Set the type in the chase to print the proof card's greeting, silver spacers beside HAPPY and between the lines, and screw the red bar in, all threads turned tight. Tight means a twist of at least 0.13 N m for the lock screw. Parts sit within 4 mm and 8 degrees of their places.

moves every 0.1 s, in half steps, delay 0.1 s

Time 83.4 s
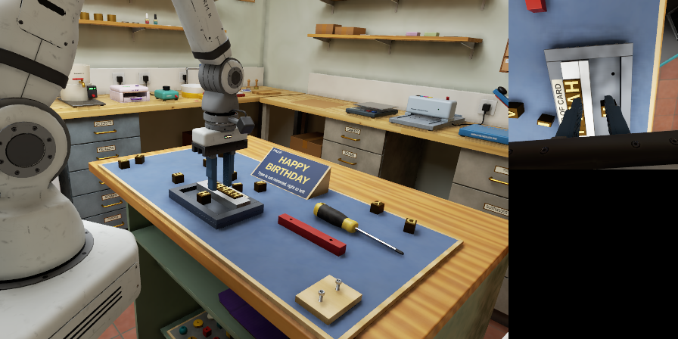C518 R488568430500600500426500433029e452433390

R610494482499490499500
R610496482499490499500
R610496482500490500500
R612498483500488500500
R612500483499490499500
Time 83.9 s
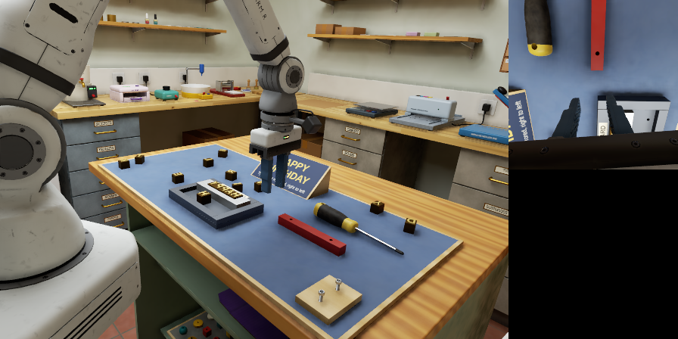C518 R517566426499600500432500426034e466438390

R612500483500490497505
R610500482500490497500
R610502482500490500500
R610504482500490500500
R610504485499490499500
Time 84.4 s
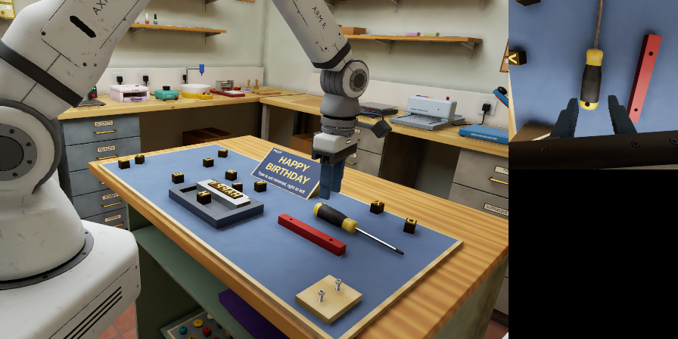C518 R546566421499600500440500420039e483448389

R609506483500490497500
R609508483501490499500
R603512483500490500500
R592514486
R566516489500496497500
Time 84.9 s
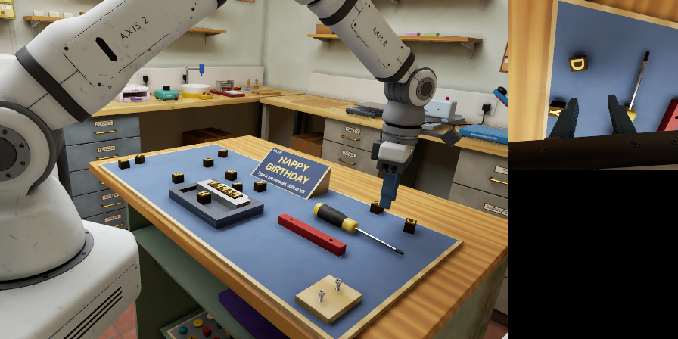C518 R572567418499600500447500415039e499463388

R540514494
R517508497
hold
hold
hold
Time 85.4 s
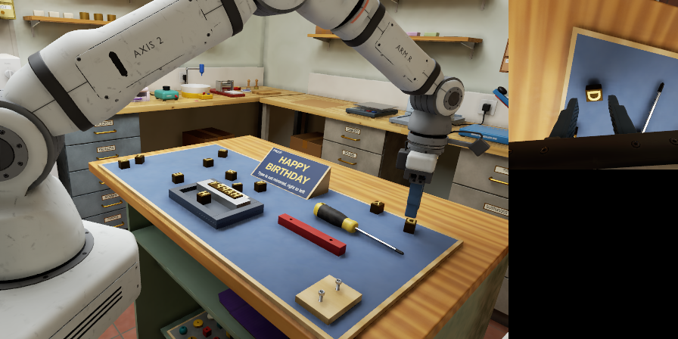C518 R585571416500600500449500414039e506471388

hold
R500508500
R499518499499500501500
R499526499
R499528499
R499526499
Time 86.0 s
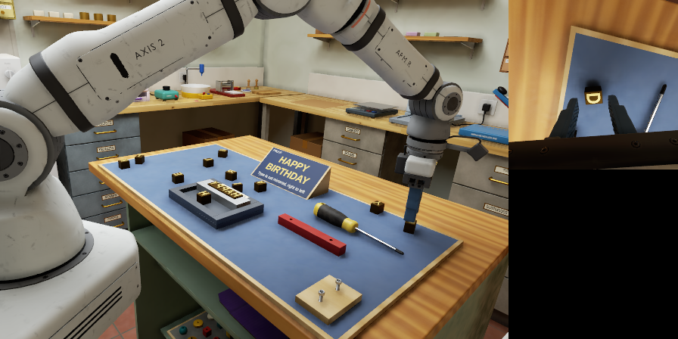C518 R584573415500600500449500414039e506473389

R499520499
R500510500
hold
hold
R500500500500500500481
hold
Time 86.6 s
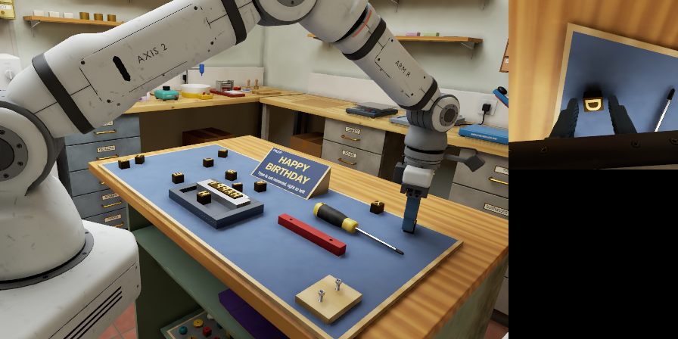C518 R584578415500600500449500414039e507475389

hold
hold
hold
hold
R500492500
R500482500500500500494
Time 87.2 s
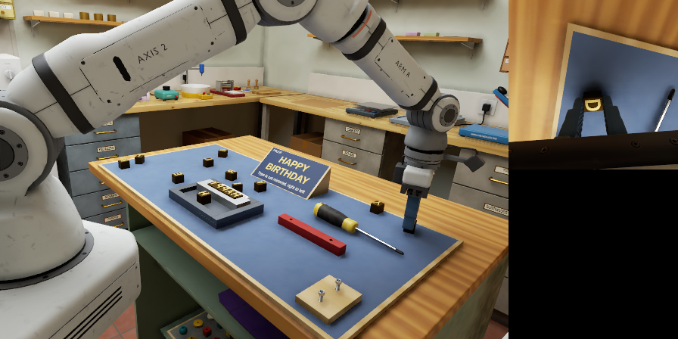C518 R584578415500600500449500414025e507475389

R494472500
R487470502
R466468506
R441468512500502500500
R417468516500506500500
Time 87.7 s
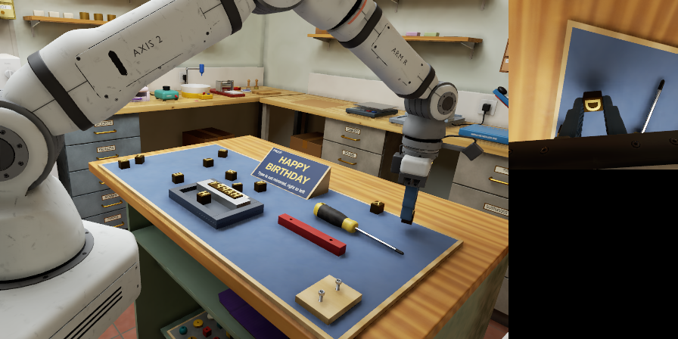C518 R581572416500600500449500414025e504469389

R403472519500508500500
R397476519500510500500
R396480521501510501500
R394482519500510503500
R396484521500510503500
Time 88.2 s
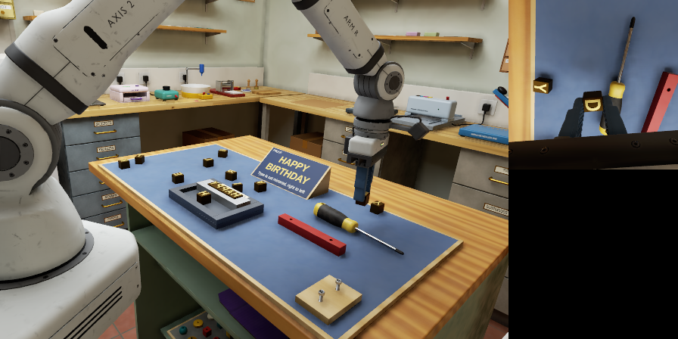C518 R556565421501600500443500418025e488452389

R396486521500510500500
R396490521500508500500
R394492519500508500500
R394492519501510501500
R394494519501510501500
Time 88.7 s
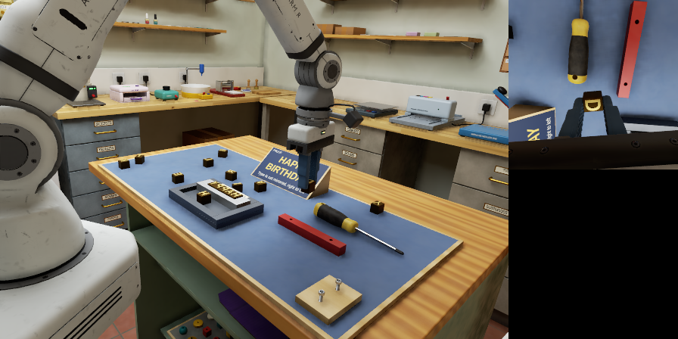C518 R531563426500600500437500423025e471441390

R394496519501510501500
R394500522499510501500
R394502522499510501500
R394506522501510501500
R394508519501510501500
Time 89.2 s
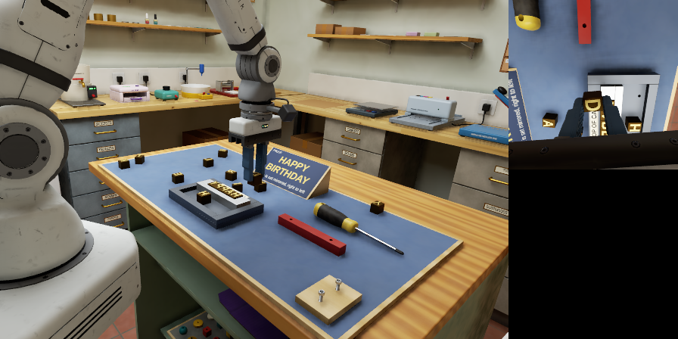C518 R504562431500600499430500429025e456434389

R398512518501508501500
R407518518500506500500
R427520515
R452518512501502501500
R475512506
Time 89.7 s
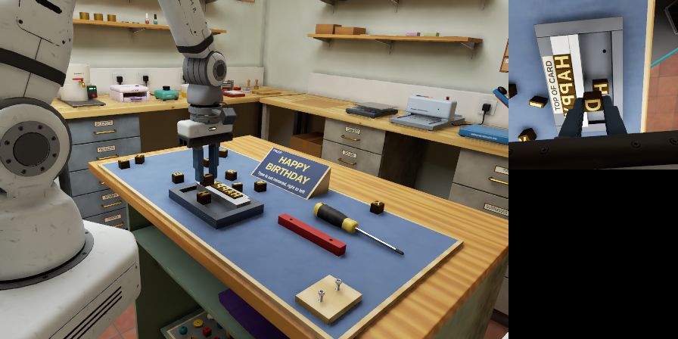C518 R478565436501600499425500434025e446432391

hold
hold
hold
R499508499
R497518500
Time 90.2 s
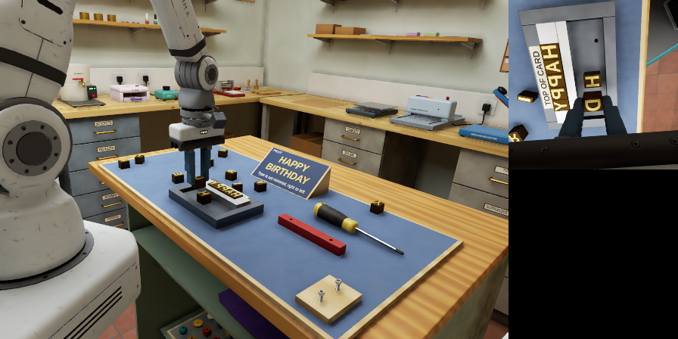C518 R473568437500600500424500435025e445432392

R497526500
R500528500
R501524499
R503516497
R501508499
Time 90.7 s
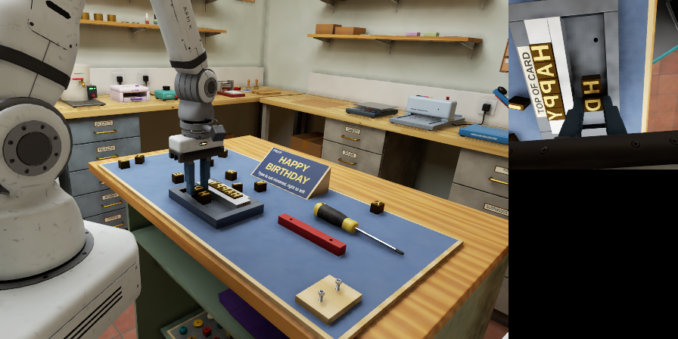C518 R473574437500600500424500435025e448435397

R500504497
hold
R501500499499500501510
R500500500499500501505
R500500500
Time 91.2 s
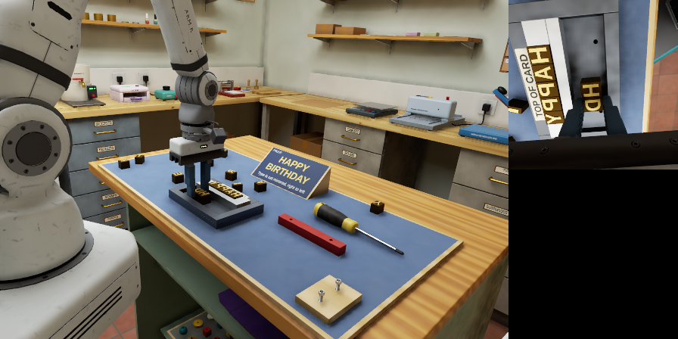C518 R473575436500600500424500435025e449435398

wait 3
R500500500
hold
hold
R500488500
R499476501
R492470509501498499500
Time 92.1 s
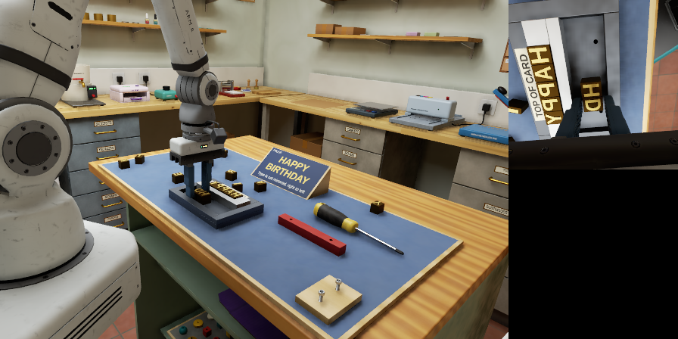C518 R473574436499600500424499435030e449435398

R482470521500496500500
R465474547500488500500
R448478567500478500504
R437484578500472500500
R433488586500468500500
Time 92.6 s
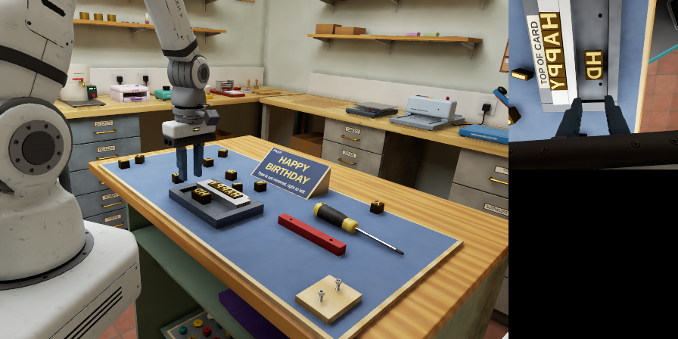C518 R466567445500600500430500428030e443433397

R433494588500466500500
R432498587500466500500
R432500587501466501500
R432500587501466501506
R432500587500466500500
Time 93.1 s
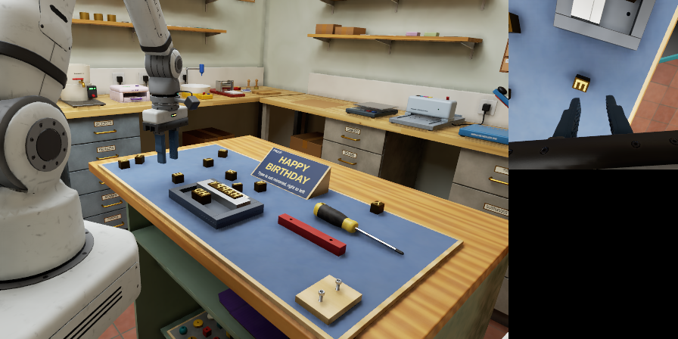C518 R448566468501600500455500411034e435437408

R433502588500464500500
R433506588501464501500
R433508586501468501500
R436512580501472501500
R444514571501476501500
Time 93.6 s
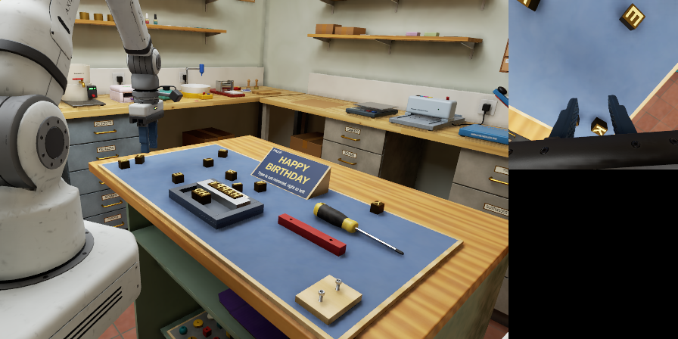C518 R432567489500600500482500402040e428446422

R461516551501486501500
R476516530
R489510511
R497504503500500500500
hold
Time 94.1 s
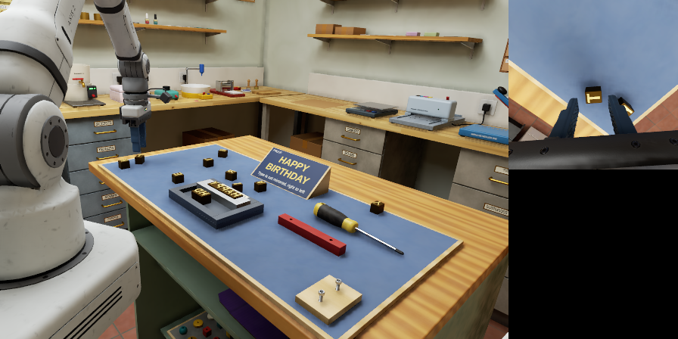C518 R421571503500600500496500400040e423454431

hold
R501508499
R501516499
R501524499
R501528499
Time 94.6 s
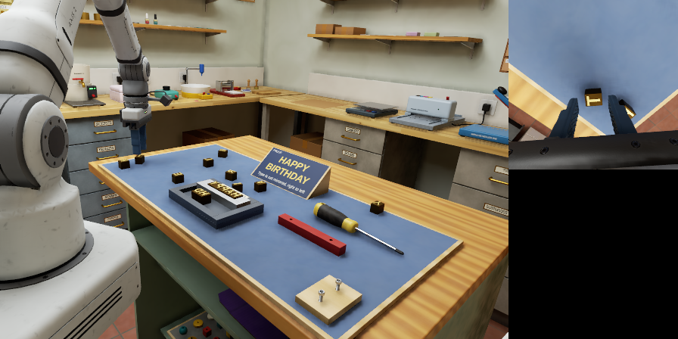C518 R421573503500600500496500400040e423454431

R501526499
R500518500
R500508500
hold
hold
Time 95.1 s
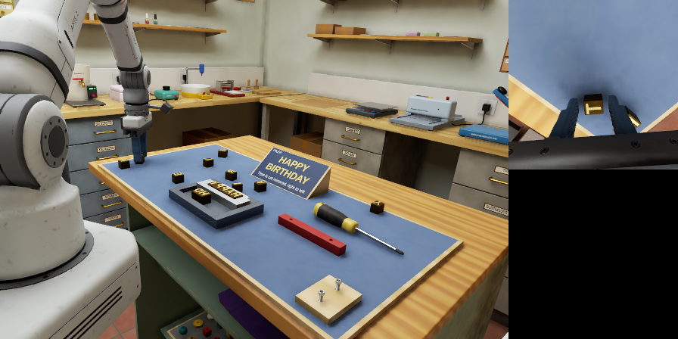C518 R422578503500600500496500400040e423457434

R500500500501500499481
hold
hold
hold
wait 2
R500492500500500500494
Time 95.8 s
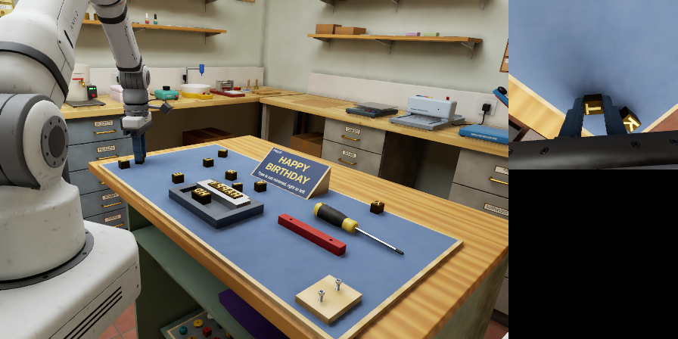C518 R422578503501600500496500400025e423457434

R500480500
R503470494
R510468487500502500500
R525472469500506500500
R543472447500514500500
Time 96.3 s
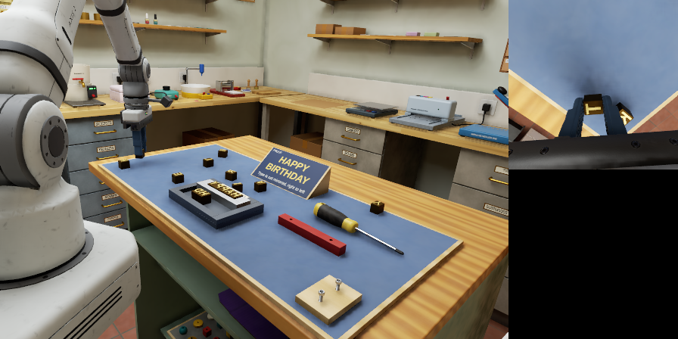C518 R423572501501600500495500400025e424454431

R557474427499520501500
R564478417499526501500
R568484413500528500500
R570488412500530500500
R570488412499530499500
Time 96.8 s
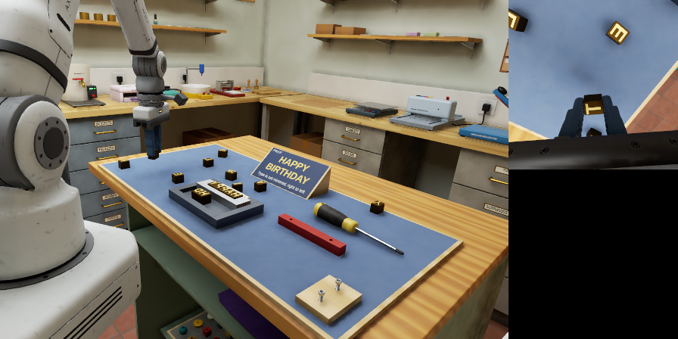C518 R439567481500600501474501403025e431443418

R568490413499530499500
R568490413499530499500
R570492412500530500500
R571492413500530500500
R570494412499530499500
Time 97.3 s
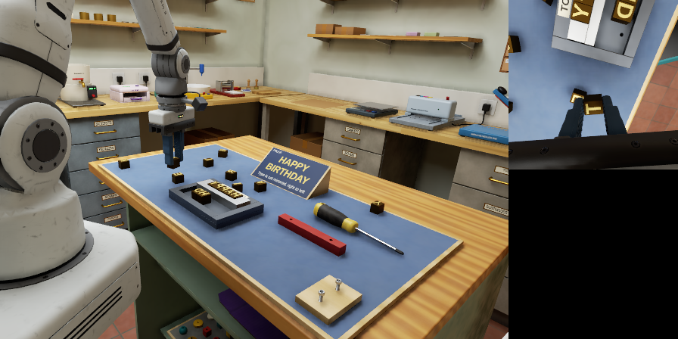C518 R457565458500600501449501414025e438435403

R570496412499530499500
R570500412499530499500
R568504416500528500500
R564508423500524500500
R550512437497516500500
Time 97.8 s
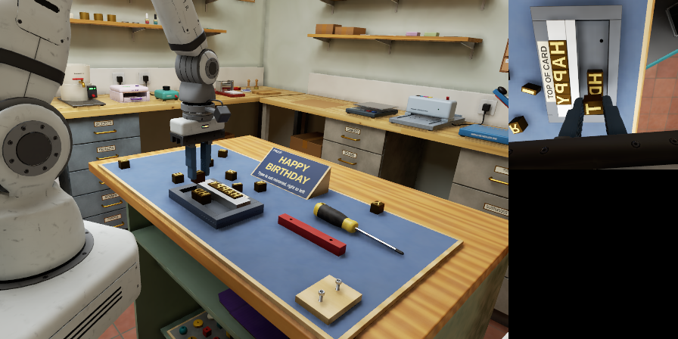C518 R475565435500600501428500431025e444431390

R535514459
R518512479499502499500
R507506493
hold
hold
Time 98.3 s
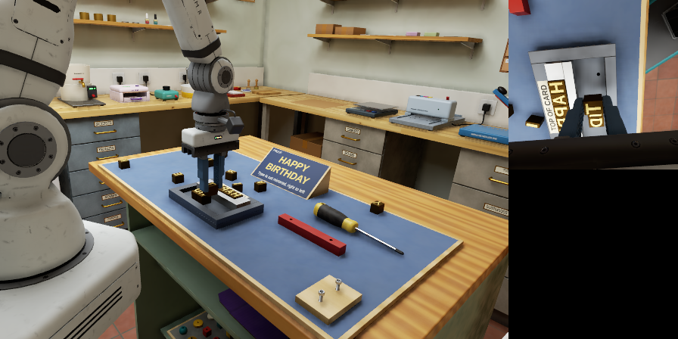C518 R481568427500600500424500435025e448431388

R500508500
R497518500
R497526500
R499526501
R500522500
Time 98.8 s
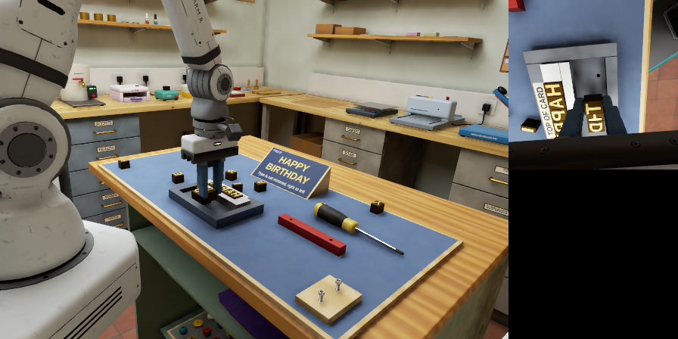C518 R481572427500600500424500435025e450433391

R499516501
hold
R497504503
hold
R500502500499500499510
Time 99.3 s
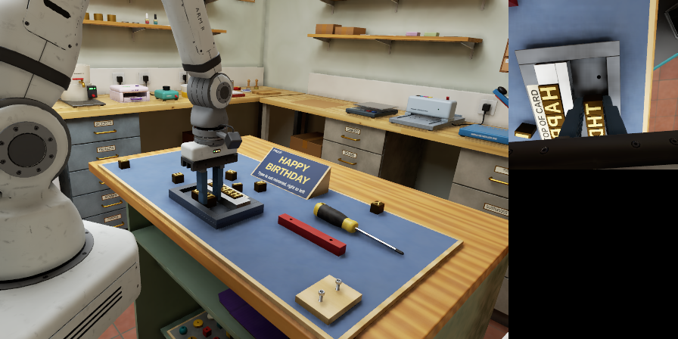C518 R480575428500600500424500435025e452434394

R500500500500500500505
R500500500500500500500
hold
hold
hold
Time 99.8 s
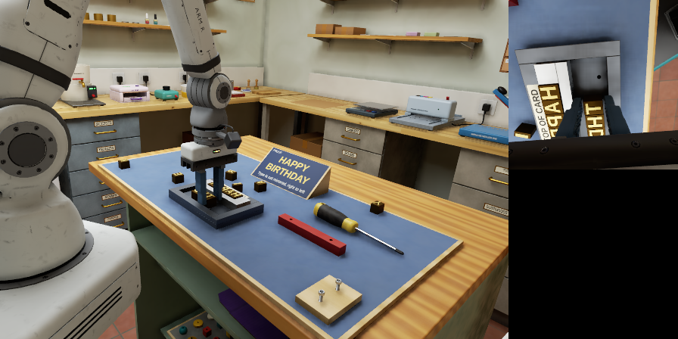C518 R480575428501600499424500435030e452435394

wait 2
R499488499
R499474501500498500500
R502466513500492500500
R505466527500480500500
R510472547500456500500
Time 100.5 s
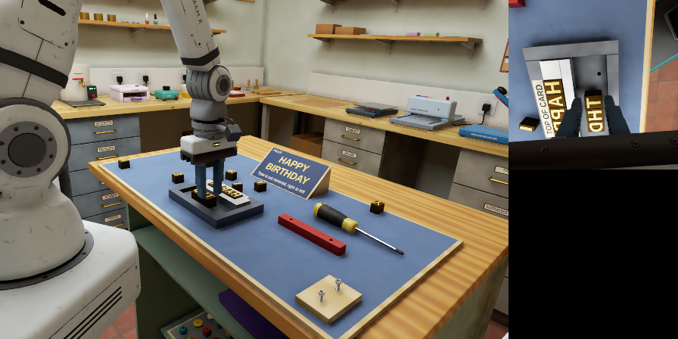C518 R480571429501600499426500433030e450433391

R513480561500434500505
R513488569500424500500
R513492572500420500500
R513496572500420500500
R513498572500420500505
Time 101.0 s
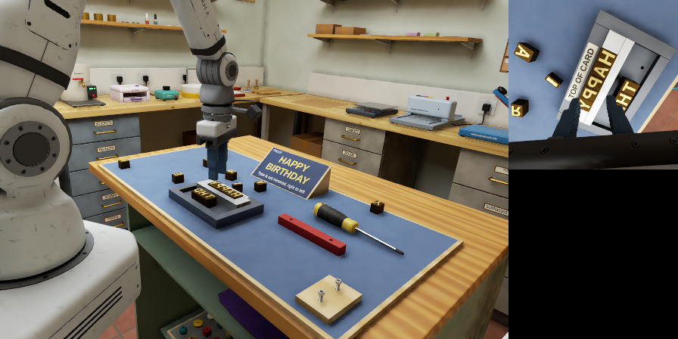C518 R483566442501600500466500406035e450435396

R513502572499420501500
R513502572500418500500
R513504572500418500500
R512506571500420500500
R513510569500424500500
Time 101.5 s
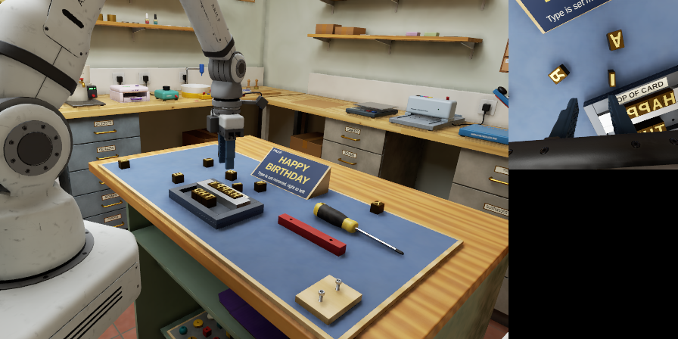C518 R487566463500600500545500411040e453441408

R513514564500432500500
R509518548500456500500
R505518530500478500500
R503512514
hold
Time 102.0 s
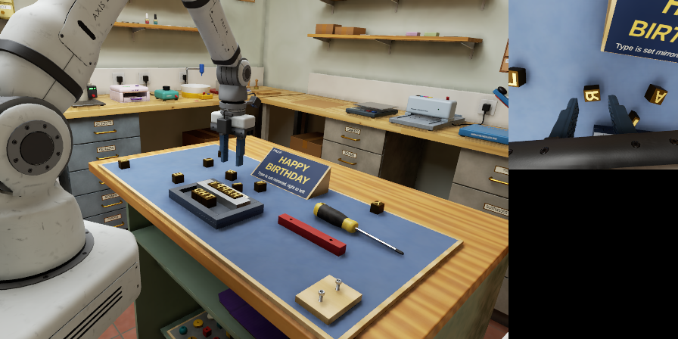C518 R490570478500600499582500443040e457449418

hold
hold
hold
R499508499
R497518497
R496526496
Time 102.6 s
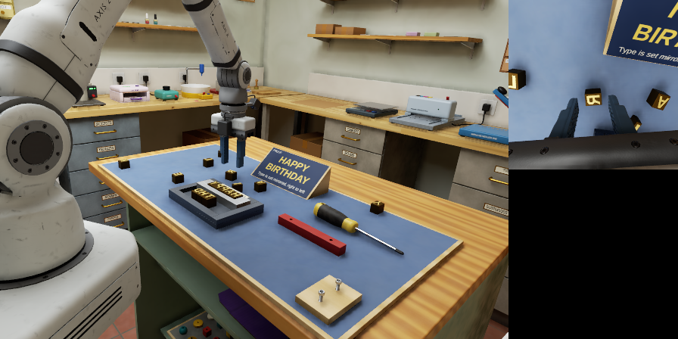C518 R490572478500600500582500443040e457450418

R497528497501502501500
R499524499
R501518499500500500481
R500510500
hold
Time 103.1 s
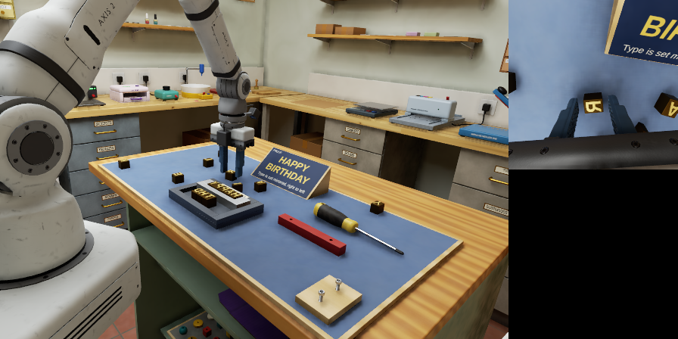C518 R489578477500600500582500443040e458452421

hold
hold
hold
R500496500
R500486500500500500494
R501472499501502499500
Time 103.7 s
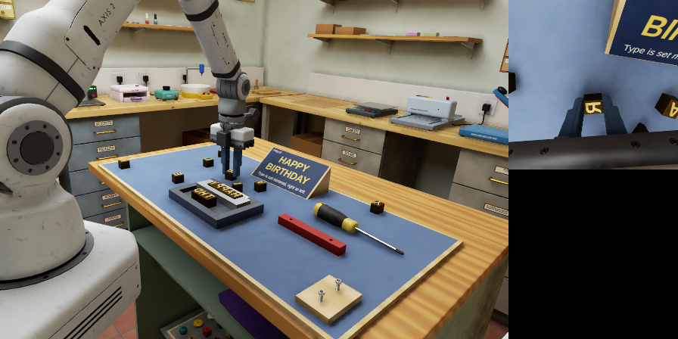C518 R489578478500600500582500443025e458452421

R500464489501508499500
R497460475500516500500
R497460455499540501500
R495464436499564501500
R494470427500576500500
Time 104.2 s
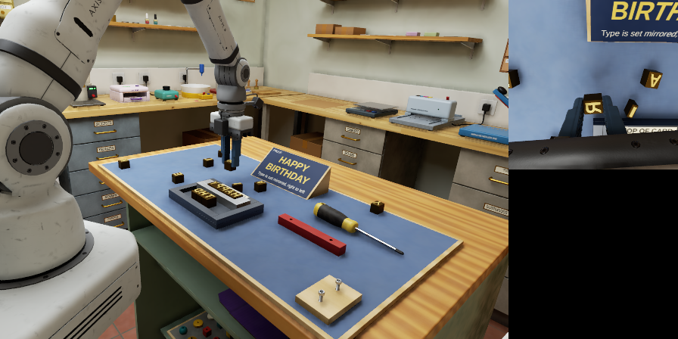C518 R489568471500600500568500427025e456446414

R492476422500580500500
R492482422500582500500
R494488421500582500500
R492490419500582500500
R492494419500582500500
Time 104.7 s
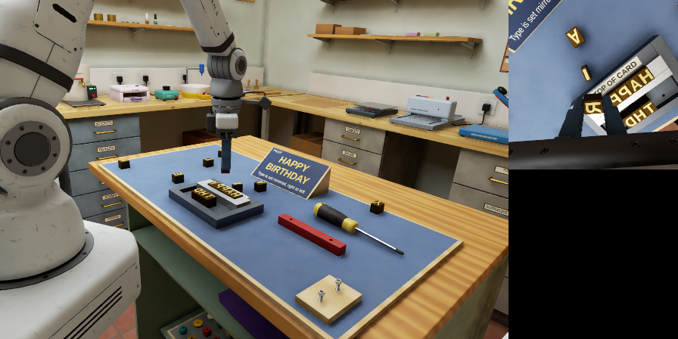C518 R487563450501600500501500400025e452437400

R492498419500582500500
R494502421500580500500
R494508424499576501500
R494516429499566501500
R494520446500544500500
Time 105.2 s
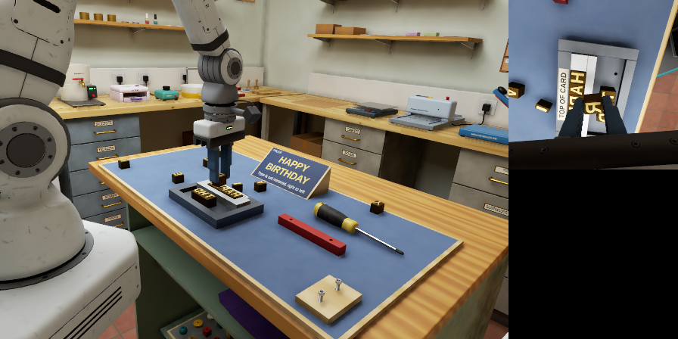C518 R485564430500600500435500424025e449432388

R497520466500522500500
R498512484
hold
hold
hold
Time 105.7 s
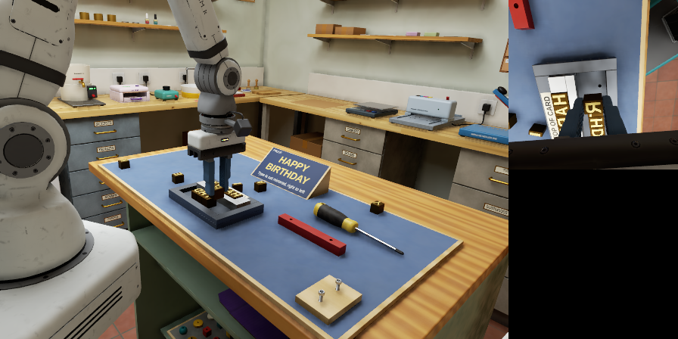C518 R484568424500600500424500434025e450431386

R497508500
R497518500
R497526500
R499528501
R499522501
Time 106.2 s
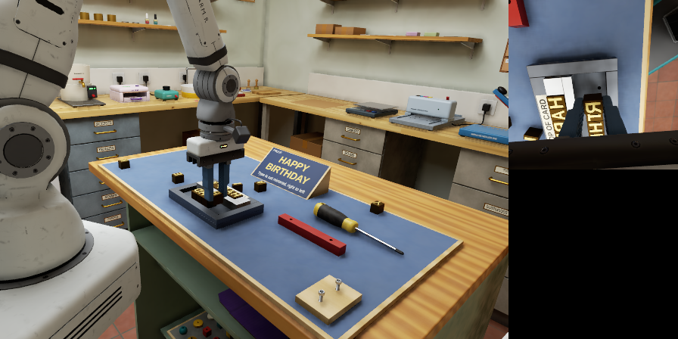C518 R484572424500600500425500434025e452433389

R499514501
R497508500
R497504503
R499502501
R500500500500500500510
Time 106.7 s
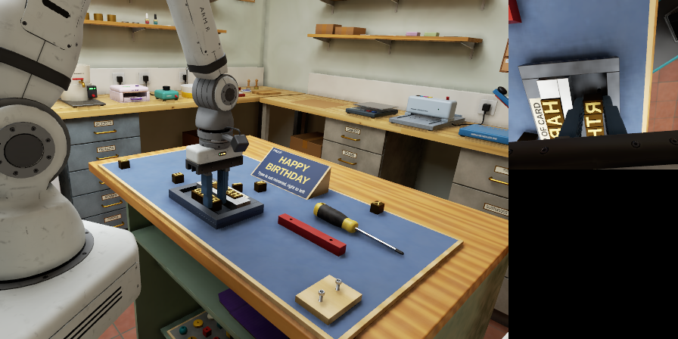C518 R483575424500600500425500434025e454434392

R500500500500502500505
hold
hold
hold
hold
R500490500
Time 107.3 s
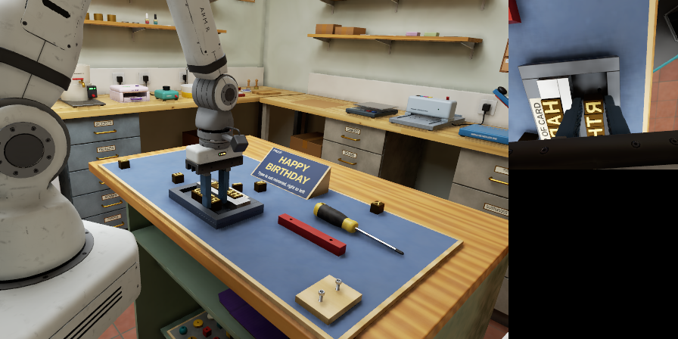C518 R483575424500600500424500435030e454434392

R500478500
R506468506
R513466515500500500504
R530470541500504500500
R545476563500508500500
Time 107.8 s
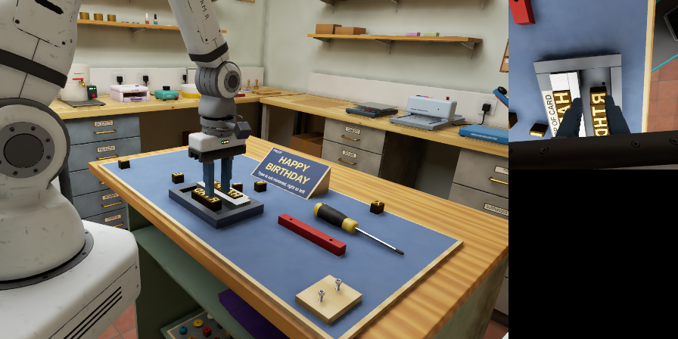C518 R485568427500600500424500435033e451432389

R555486576500510500500
R559492580500510500506
R560500581500510500500
R560504581500510500500
R555512576501510499500
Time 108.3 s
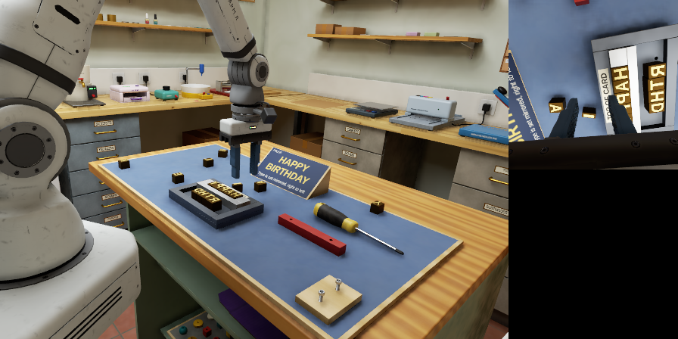C518 R500566447500600499418500442040e458438398

R546516565501508499500
R533520543
R519520524
R509512508
hold
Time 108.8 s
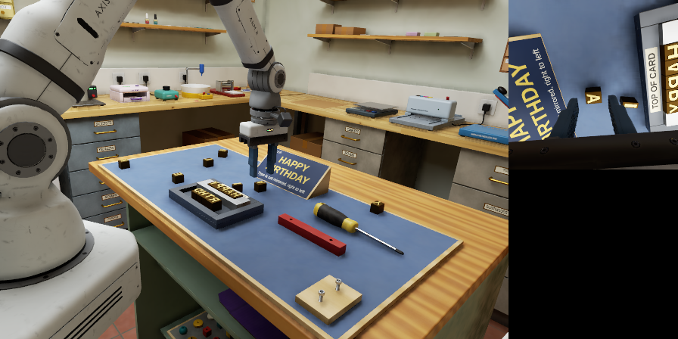C518 R509570459500600500416500446040e466447408

hold
R499500499500502500500
hold
hold
R499508499
